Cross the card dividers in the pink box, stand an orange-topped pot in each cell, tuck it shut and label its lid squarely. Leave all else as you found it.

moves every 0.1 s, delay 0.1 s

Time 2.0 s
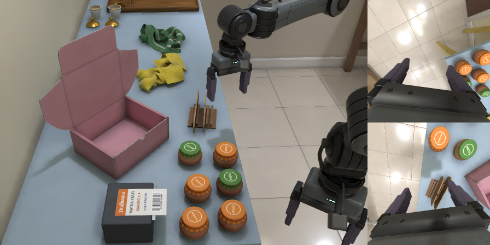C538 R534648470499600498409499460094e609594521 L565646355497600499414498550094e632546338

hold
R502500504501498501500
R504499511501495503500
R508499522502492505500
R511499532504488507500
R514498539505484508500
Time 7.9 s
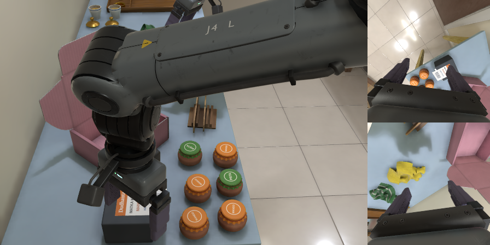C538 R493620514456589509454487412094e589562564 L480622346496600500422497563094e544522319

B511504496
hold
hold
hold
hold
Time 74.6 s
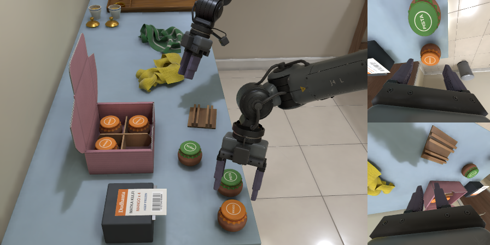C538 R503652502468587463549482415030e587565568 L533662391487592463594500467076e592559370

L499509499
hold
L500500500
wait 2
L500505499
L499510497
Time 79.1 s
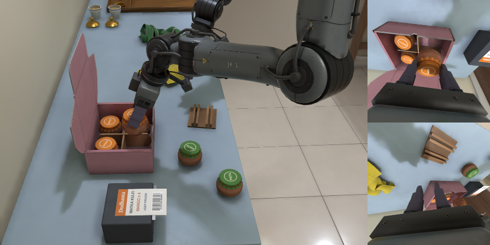C538 R503652502468587463549482415030e587565568 L470647443461592502495500400055e555574382

hold
hold
hold
L500507500
L500516500
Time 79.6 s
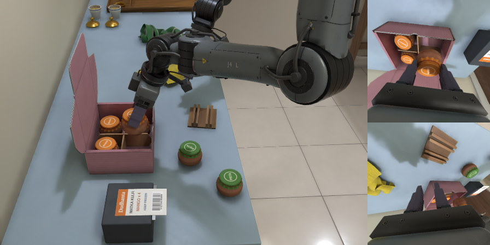C538 R503652502468587463549482415030e587565568 L470648443461592502495500400055e555574382

L500525499
L500531499
L501532499500499500500
L500530499
L500524499
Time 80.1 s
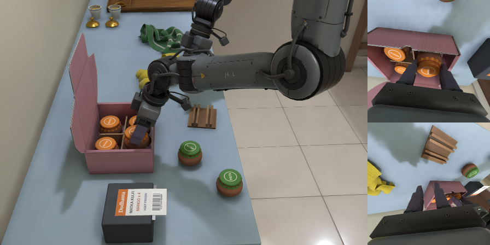C538 R503652502468587463549482415030e587565568 L470664442461592502496500400055e554575387

L500517499
L500512500
L500510500500500500510
L501506500500500500507
hold
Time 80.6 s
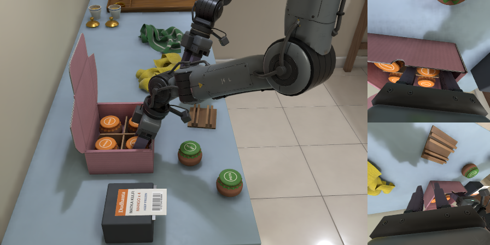C538 R503652502468587463549482415030e587565568 L470673442461592502496500400055e551576391

hold
hold
hold
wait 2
R493496502499497502500 L500492500
R485491504497493504500 L501481500e503498489
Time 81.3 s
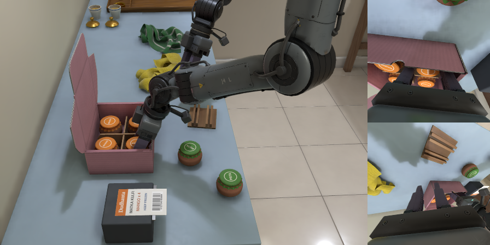C538 R503652502468587463549482415030e587565568 L470673442461592502496500400062e551576392

R475484508495489506500 L500470500e505497484
R468479509494485508500 L500464498500501500468
R461475511493481509500 L496468488501507502500
R458474510493480510500 L491477474503514504500
R456474507496479509500 L486488462504520505500
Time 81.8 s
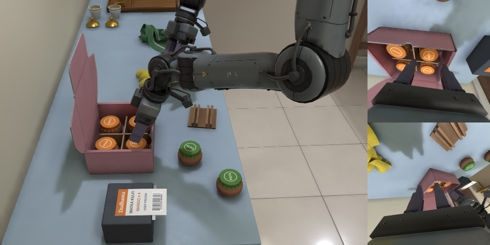C538 R489643506468579448570483431030e575563574 L470657440460591504491501400062e555574382

R456475504499479508500 L485497458505524505500
R455476500502479506500 L484500458506525506500
R456478496505479504500 L485499458506525506500
R455480491509480503500 L484496463505525505500
R456482488512481502500 L482492469505525505500
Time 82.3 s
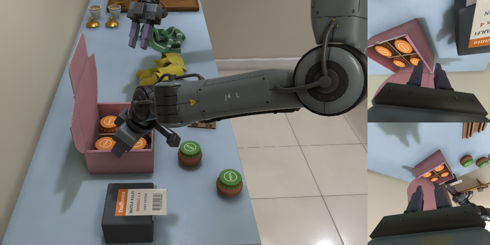C538 R464630507481575437593493465030e545558573 L462654418458585531449506414030e555565363

R456483487515482501500 L481488474505524505500
R457485486516483500500 L482485479505524505500
R461490485514484501500 L481480486505525505500
R468497486512487501500 L479476491505525505500
R482506490508493500500 L479474495504525504500
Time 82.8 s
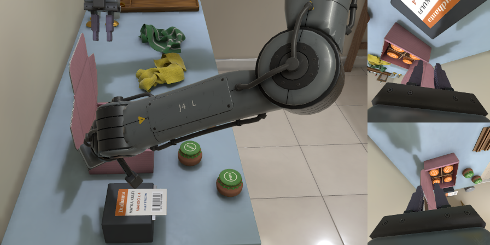C538 R441621500498589454600501498030e509542554 L452647405470578556415505448030e537556352

R494511493503498500500 L480474498504525504500
R500509498 L482478502504523504500
L484484505503519504500
L488496509502512502500
R501501500 L496506511
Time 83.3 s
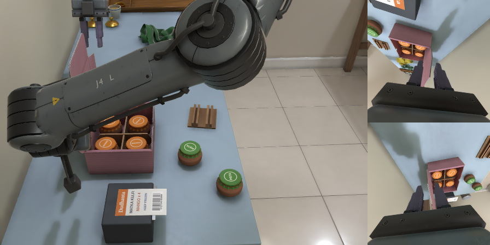C538 R436624496501592461600501505030e501537543 L442634404492571570401499489030e511547356

L500507509
hold
hold
hold
hold
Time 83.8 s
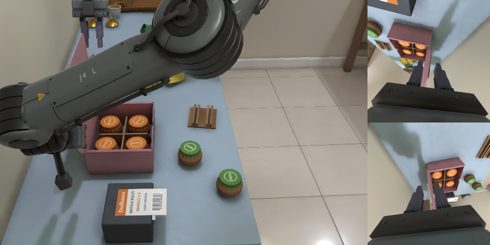C538 R436625496501592461600501505030e501537543 L440636408495571571400499493030e507547360

R499505498 L498504504500502500500
R498510497500500499500 L496508507500504499500
R498512496 L495509510500503499500
R499512495 L497509510500502500500
R501512494 L500510510
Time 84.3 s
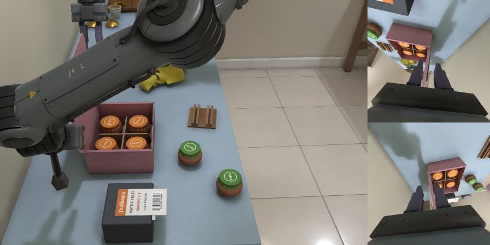C538 R435628495502592460600500504030e500536538 L439638410498570571400500497030e500547366

R500510496 L500508508
R499505498 L500504504
hold
hold
R500500500500500500470 L499500500500500500470
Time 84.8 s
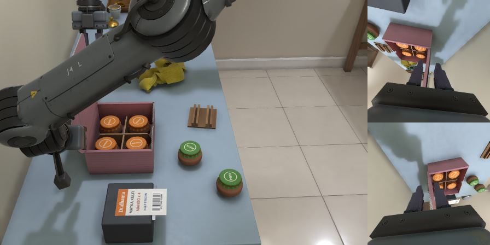C538 R436632493502592460600500505030e498535532 L439642414499570571400500498030e498547371

hold
hold
hold
hold
hold
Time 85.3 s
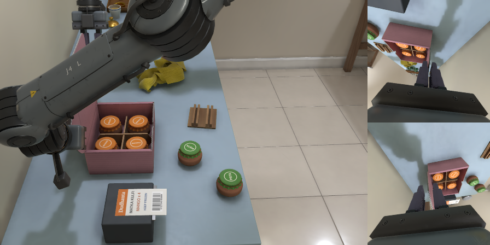C538 R436632493502592460600500505017e498535532 L439642414499570571400500498007e498547371

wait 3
R500500500500500500500
hold
hold
R504501499500506500500 L504501501500494500500
R507501499500512500500 L507501501500488500500
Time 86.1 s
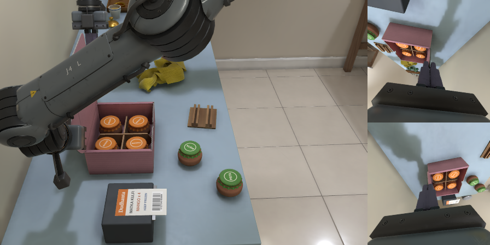C538 R436632493502592460600500504002e498535531 L439642414499570571400500498006e498547371

R510501499500516500500e528530532 L511501502500484500500
R510501498500518500500 L510501503500482500500
R511501497500520500500 L511501504501480500500
R511501496500521500500 L511501505501479500500
R511501495500522499500 L511501507501478500500
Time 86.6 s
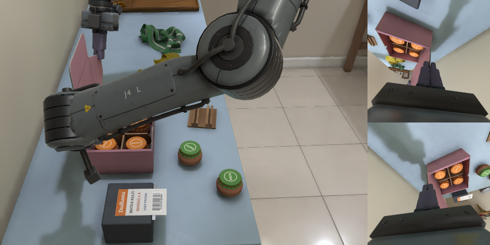C538 R440632493489592462597500474002e513550548 L443642414477571566405500468006e523556358

R511501494500523499500 L512501508501477500500
R511501493500523499500 L511501510501477500500
R510501492500523499500 L510501511501477500500
R509501490500523499500 L509501512500477500500
R509501490500523500500 L508501512500477501500
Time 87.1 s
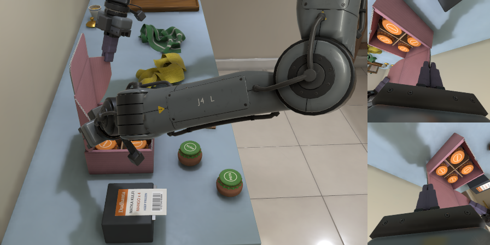C538 R446632490474592470577500436002e527560552 L449642417451571551428500430006e548563358

R508501489500522500500 L507501513500477501500
R507501488500522499500 L506501513501477500500
R506501488500521499500 L504501513501478500500
R505501488500520499500 L503501513500479500500
R504501489500519499500 L503501513500480500500
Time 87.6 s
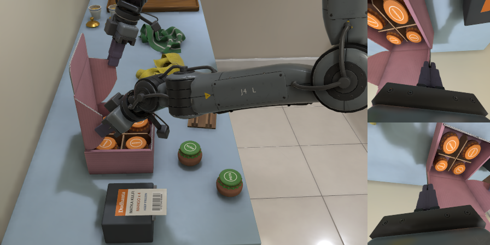C538 R451632484464592484542501409002e537566548 L453642423434571525464500407005e565569372

R503501489500517500500 L502501512500481500500
R504502489499516501500 L501502511500482502500
R505502490499515502500 L501503511500483503500
R508505491499512506500 L504505509500487507500
R511507493499508510500 L506507507500491511500
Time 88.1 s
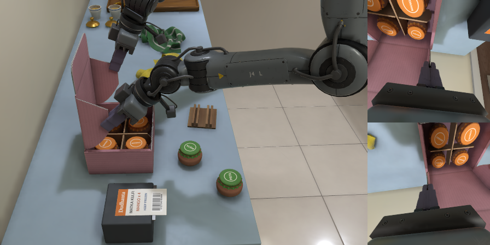C538 R453633479458591497509500400002e538568544 L454642428427569500500500400005e570574391

R513509496499503512500 L508509504500495512500
R512510498499500512500 L507509503499499512500
R511510499499499511500 L506508501499501511500
R510509499500498510500 L506508501499501511500
R509509500500497510500 L505507501499501510500
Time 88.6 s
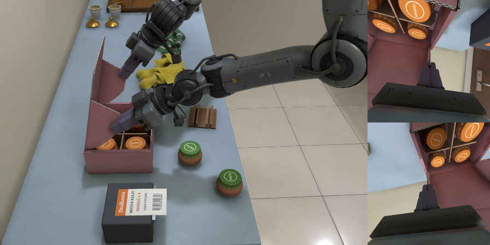C538 R459637478439579499500499400002e534563553 L459646430414551494508501400005e573574397

R508509500500498509500e490495498 L504507501499502509500
R506509500500498508500 L503507500499501508500
R505508500500498507500 L503506499499501508500
R505507500500498506500 L503506500499501507500
R504506499500499505500 L503505500500501505500
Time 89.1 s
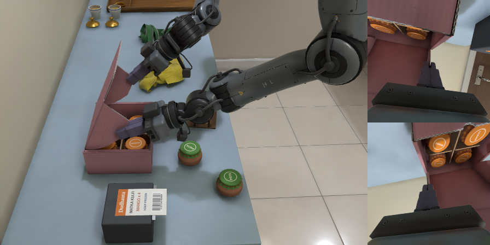C538 R464642478425567497503500400002e529561552 L461650430406534495505500400005e571575400

R502504499500499503500 L502503500500500503500
hold
L500500500
hold
hold
R500501499500499500520
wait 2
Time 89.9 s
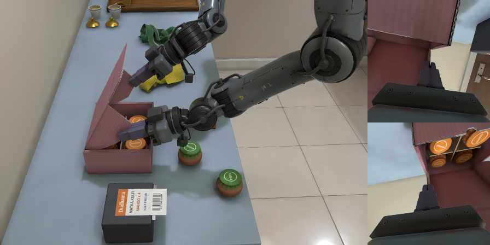C538 R465643479422562497504500400002e529562550 L462651430404529496505500400005e570575402

hold
hold
hold
R503497501
R509492501500501500500
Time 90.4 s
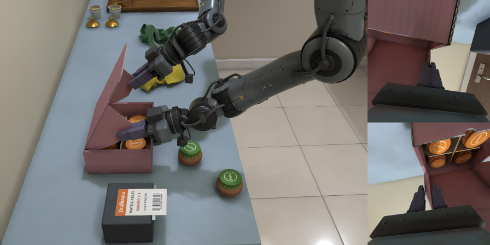C538 R465643478422563496505500400022e529562550 L462651430404529496505500400005e570575402

R515484499501499499538
R520475496502494499500e491489515
R518469493503488498500e487483521
R514467489505482497500e488480526
R510466486507478496500e491478528
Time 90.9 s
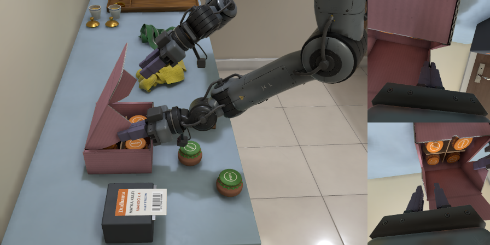C538 R474631476425565489517503402037e526558556 L462651430404529496505500400005e570575402

R510465485507477496500e495479528
R508465484506477496500e499481527
R507467484506477496500e502485523
R502471485506477496500e502490516
R497475486505477496500e497492507
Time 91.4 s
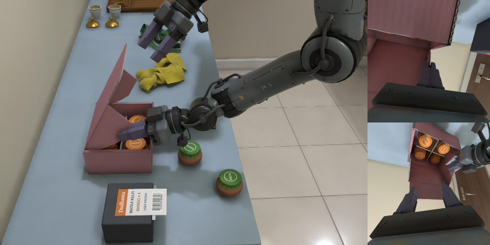C538 R479612467439573468558512419060e524547570 L462651430404529496505500400005e570575402

R491479487506477495500e488491498
R485483488506477495500e479488489
R479487487506477495500e471484483
R474491488506477495500e467480478
R469493488506477495500
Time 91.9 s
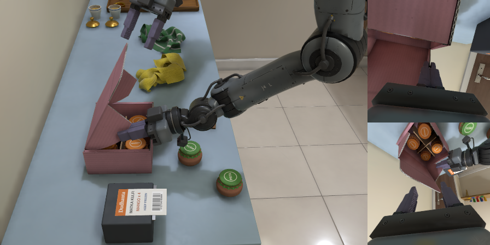C538 R471602460463581454588514454060e516541568 L462651430404529496505500400005e570575402

R465495488506477495500
R464498488506478495500
R467501489506479496500
R475507491504483496500
R487519495502489498500
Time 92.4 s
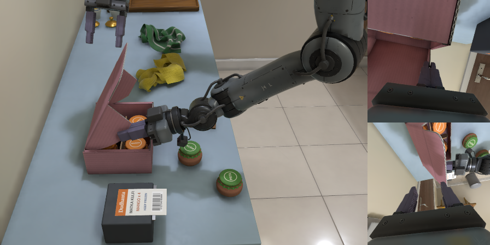C538 R452601453490588454600509496060e498528550 L462651430404529496505500400005e570575402

R497525498501495499500
R502522500
R502514500
hold
hold
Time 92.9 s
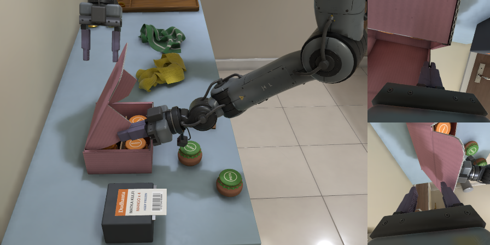C538 R451611452495589454600507503060e497530542 L462651430404529496505500400005e570575402

R500500501
hold
hold
hold
R506504500501499500500
R513508500
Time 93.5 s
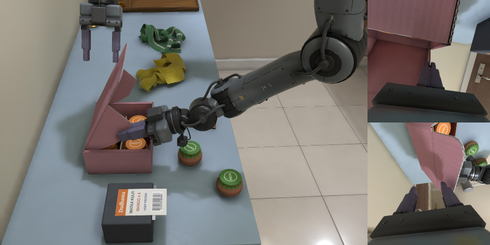C538 R451611453495589454600507503060e497530542 L462651430404529496505500400005e570575402

R518512501500500500500
R520515501
R519521501
R516525501
R510527501e505509497
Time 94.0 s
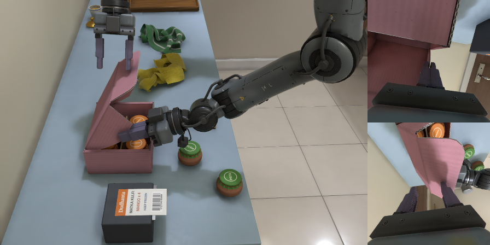C538 R459618453495589455600507503059e500535545 L462652430404528496504500400005e570575403

R504529501
R497528501
R493527500
R491522500501500494500
R492517500501500488500
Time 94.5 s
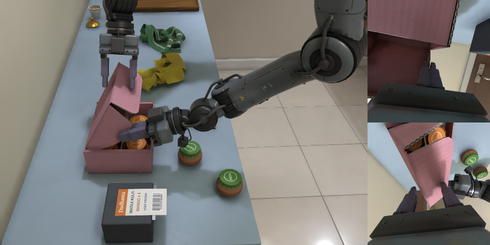C538 R460632453496589455600507503060e502539540 L462652430404529496505500400005e570575402

R492511500501500489500
R495507500500500493500
R497503500500500497500
hold
hold
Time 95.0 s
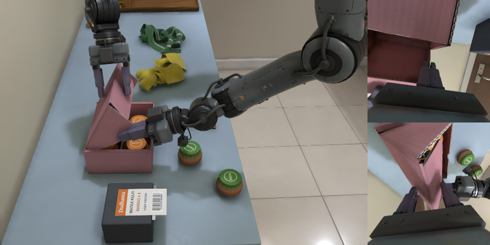C538 R457637453510589455599490503060e500538524 L462651430405529496505500400005e570575402

R498501501 L499500500500500500515
hold
hold
hold
hold
L501500500
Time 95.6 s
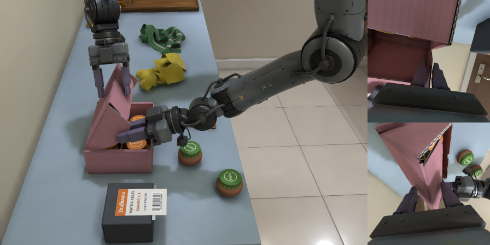C538 R457637453510589455599490504060e500538524 L462651430405529496505500400020e570575402

L502500500
L507498500
L513495500500501500500
L521492498500502499500
L526489493500503497500
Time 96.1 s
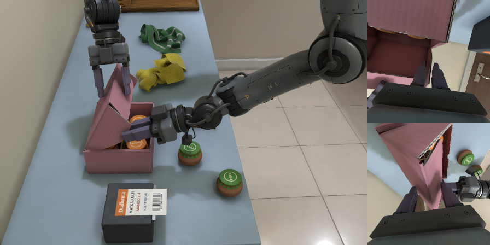C538 R457637453510589455599490504060e500538524 L466650430405530497504500400020e573574401

R501504501500500504500 L525486482500507492500e524485453
R504507501500500508500 L519483472500510488500
R508510500500500512500 L514483469500510488500
R512513500500500515500 L511486476501509490500
R514516501499500517500 L508490482501506492500
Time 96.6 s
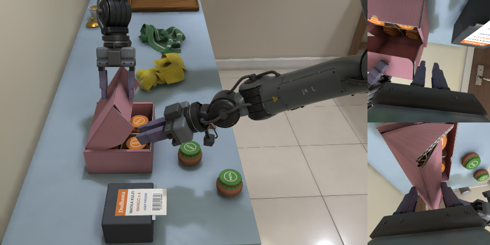C538 R459640453498589455600504504060e503541532 L477641418412546510489501401020e584565376

R513518501499500518500 L506493488500504495500
R512519501499500518500 L503497495500502498500
R511519501499500518500 L500499498
R509519501499500517500
R508517501500500515500e513512502
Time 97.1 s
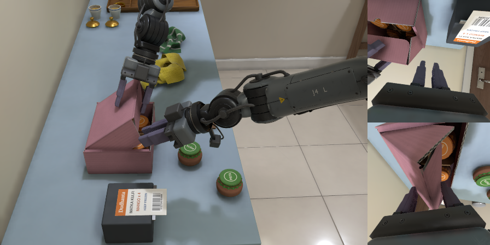C538 R466649453468583453593538504060e513551545 L479639413416552515484503401020e585559364

R506513501500501512500e509509499
R504509501500501508500 L500500500
R502505501500500504500
hold
hold
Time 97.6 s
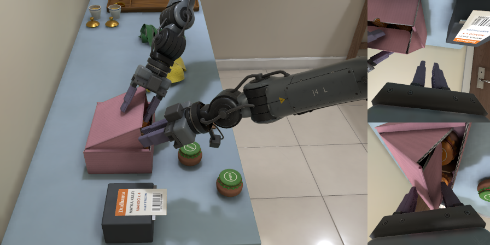C538 R468654453455576453585553503060e518555545 L479639413416552515484502401020e585559364

R501500501500500500508
hold
hold
hold
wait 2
R498500501501500500512 L499500500500500499500
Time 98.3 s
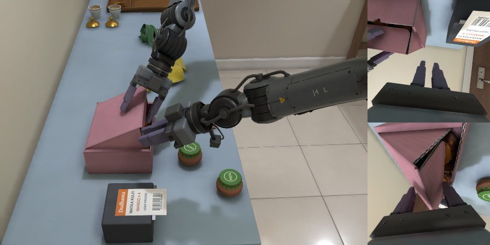C538 R469654453455576453585552503068e518555545 L479639413416552515484502401020e585559364

R499500500501500497500 L494502500499500497500
R500501500500501493500 L487503499498500494500
R501500500500501489500 L479506498497499489500
R502500499500500487510 L473508498496499485500
R503500499500500486500 L466509498496499482500
